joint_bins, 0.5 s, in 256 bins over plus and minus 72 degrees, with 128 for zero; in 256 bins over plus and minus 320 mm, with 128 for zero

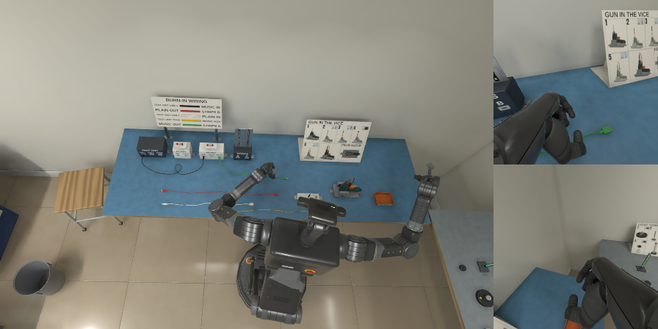R joints 32 63 15 101 35 -96 81, 459 -599 420, 63 13 -77, 19 -98 -1, 13, tips 18 27 106, 17 67 108, 6 44 74, -10 40 66, -22 39 60. L joints 30 38 -45 95 36 -43 63, 527 131 63, 9 -56 -82, -99 -15 0, 14, tips 17 -27 107, 17 -68 108, 6 -43 74, -10 -40 66, -21 -39 60. Torso joints 367. Base. Camera -371 251 1710, 49 4 -87, 16 -98 5

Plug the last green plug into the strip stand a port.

128 128 128 128 128 128 128 35 128 128 128 128 128 128 128 128 128 128 128 128 128 128 128 128 128 128 128 128 128 128 36 128 128 128 128 128 128 128 128 128 128 128 128 128 128 128 128 128 114 126
